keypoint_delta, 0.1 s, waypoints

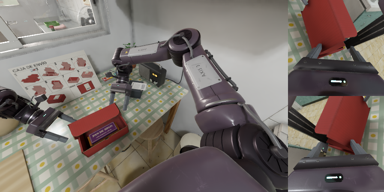R -137 437 346, -17 64 -75, -82 32 47, 95. L -323 437 215, 76 65 -9, 16 -32 -93, 95. Base. Camera 592, 0 72 69, 100 0 0

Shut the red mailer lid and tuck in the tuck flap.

R499500501502497500502500497 L499500502501494497503499495 B500500500
